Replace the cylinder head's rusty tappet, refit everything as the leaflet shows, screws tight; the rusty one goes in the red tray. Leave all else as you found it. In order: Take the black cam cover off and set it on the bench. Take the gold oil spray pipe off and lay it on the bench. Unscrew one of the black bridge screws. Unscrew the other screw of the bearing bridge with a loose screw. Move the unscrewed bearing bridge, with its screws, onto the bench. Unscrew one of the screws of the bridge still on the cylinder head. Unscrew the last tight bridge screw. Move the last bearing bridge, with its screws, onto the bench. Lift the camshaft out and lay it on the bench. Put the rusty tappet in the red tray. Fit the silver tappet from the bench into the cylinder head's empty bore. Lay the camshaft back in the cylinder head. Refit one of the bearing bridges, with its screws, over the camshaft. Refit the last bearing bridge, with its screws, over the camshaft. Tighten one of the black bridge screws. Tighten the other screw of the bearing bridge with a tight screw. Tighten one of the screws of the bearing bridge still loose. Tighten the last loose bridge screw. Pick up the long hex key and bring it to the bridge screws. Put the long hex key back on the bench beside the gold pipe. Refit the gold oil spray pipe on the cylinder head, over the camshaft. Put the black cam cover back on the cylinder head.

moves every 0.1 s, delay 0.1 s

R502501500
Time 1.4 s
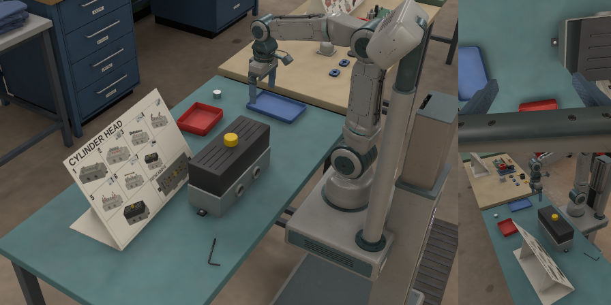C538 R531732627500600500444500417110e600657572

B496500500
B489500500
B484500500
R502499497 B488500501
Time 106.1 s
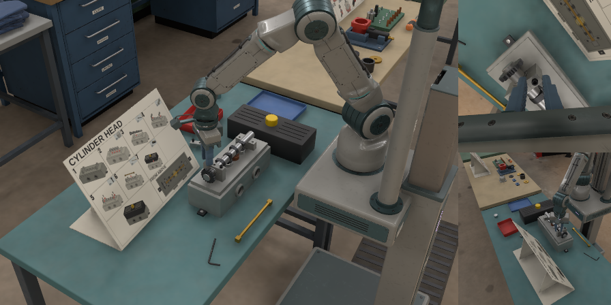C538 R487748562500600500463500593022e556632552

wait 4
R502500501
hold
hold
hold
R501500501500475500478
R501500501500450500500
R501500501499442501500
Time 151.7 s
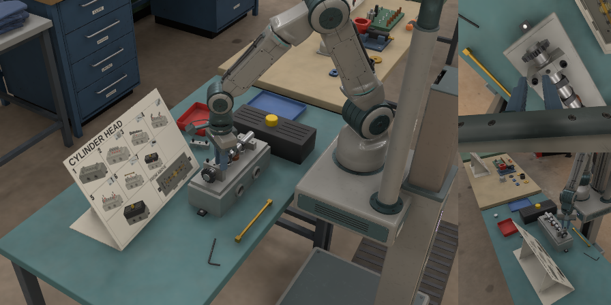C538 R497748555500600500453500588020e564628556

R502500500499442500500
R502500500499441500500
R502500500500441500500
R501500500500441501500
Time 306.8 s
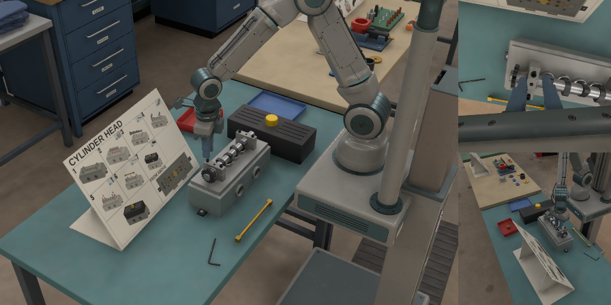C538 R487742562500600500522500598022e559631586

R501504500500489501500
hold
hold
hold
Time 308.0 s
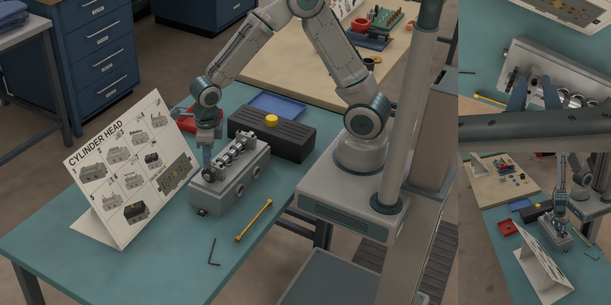C538 R487748562500600500507500600022e555634588

R502499500500525500478
R502499500500550500500
R502500499500558500500
R502500500500558500500
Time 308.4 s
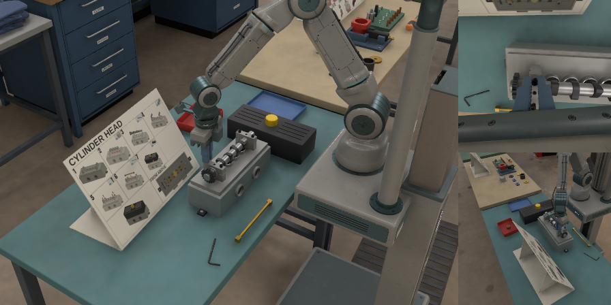C538 R487748562500600500553500585009e555633585

R502500500500558500500
R502500500500559500500
R502500499500559500500
R502500499500558500500
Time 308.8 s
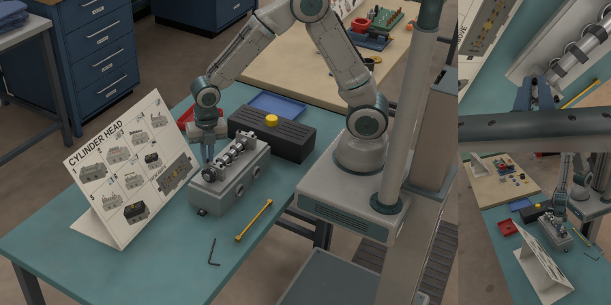C538 R487748562500600500599500512009e556632578

R502500499499558500500
R501500499499559500500
R501500499500559500500
R501500500500558500500
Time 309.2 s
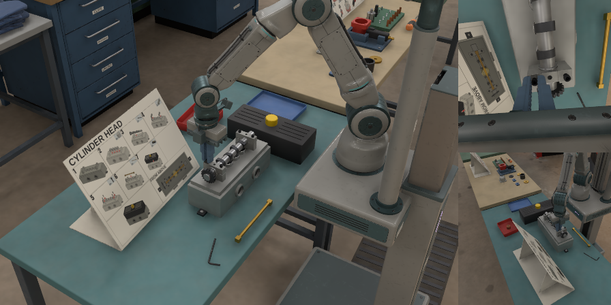C538 R487748562500600500572500431009e556631572

R501500500500558500500e492505482
R501500500500559500500
R501501500500559500500
R501501500500559500500
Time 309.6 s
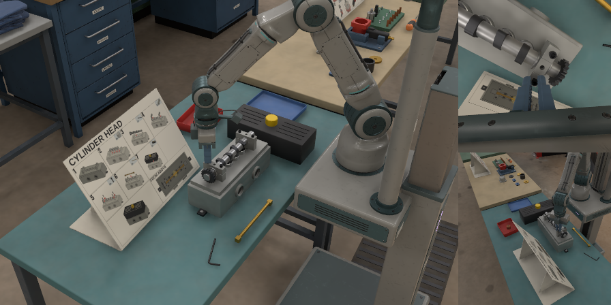C538 R487748562500600500491500400009e557631565

R501501500500558500500
R501501500500558500500
R501501500500559500500
R501501500501559500500
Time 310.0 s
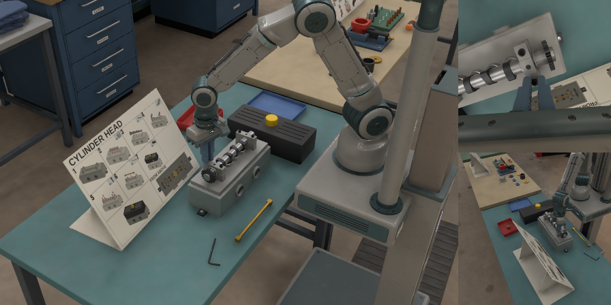C538 R487748562501600500417500444009e557631559

R502501500501559500500
R502501500500559500500
R502501500500558500500
R502501500501550500500
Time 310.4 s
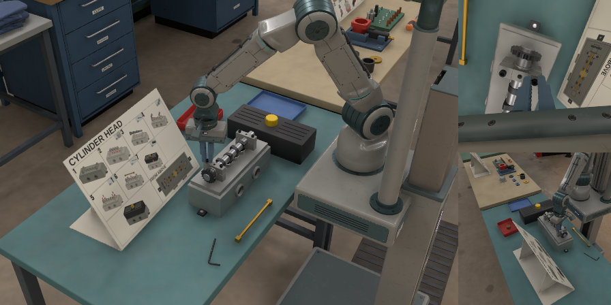C538 R487748562500600499404501530009e557632552

R502501500500509500500
R502501500500465500513e492504505
R502501500500445500500
R502501500500441500500
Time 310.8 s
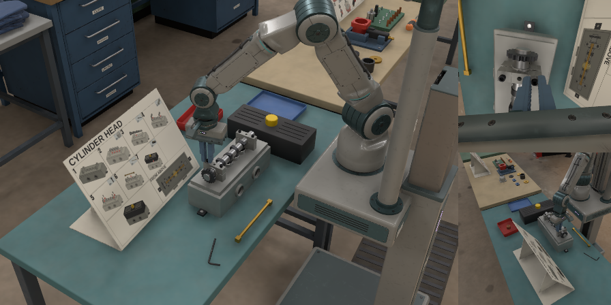C538 R487748562500600500403500524022e557633550

R502500501499440500500
R502500501499441500500
R501499501499442501500
R501499500500441501500
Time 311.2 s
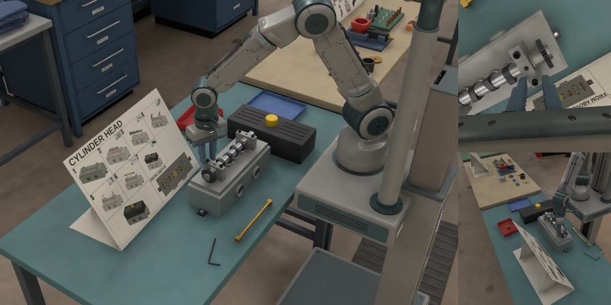C538 R487748562500600500421500439022e557632557

R502499500500441500500
R502499500500441500500
R501499501500442500500
R502500501500442500500
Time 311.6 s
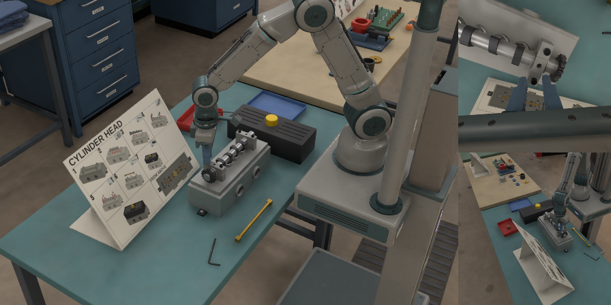C538 R487747562500600500498500400022e557631564

R502500500500441500500
R501500500500441500500e490505511
R501500501500442500500
R502501500500442500500
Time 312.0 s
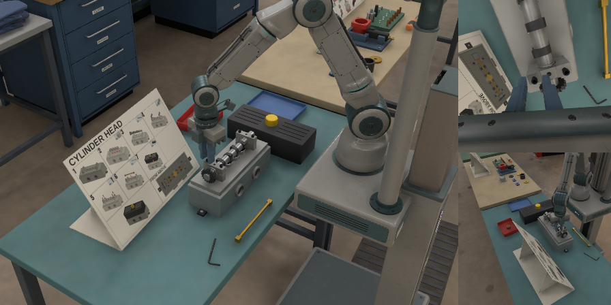C538 R487747562500600500576500435022e557631570

R502501501499441501500
R502500501499441501500
R501499501500441500500
R501500500500441500500
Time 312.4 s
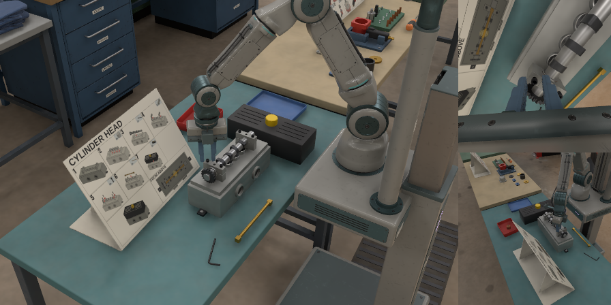C538 R487747562500600500598500519022e556631577

R501501500500442501500
R502501501500442501500e490509515
R502501500500441500500
R502502500500445500500
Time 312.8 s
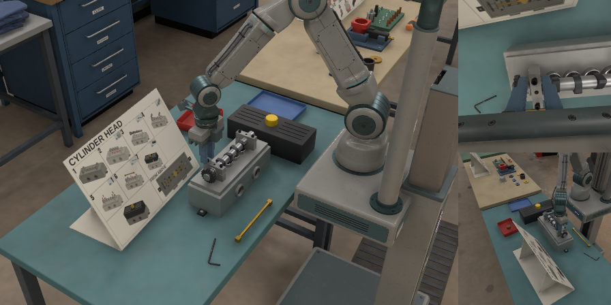C538 R487747562500600500547500588022e555633584

R501501500500466500500
hold
R502500500
hold
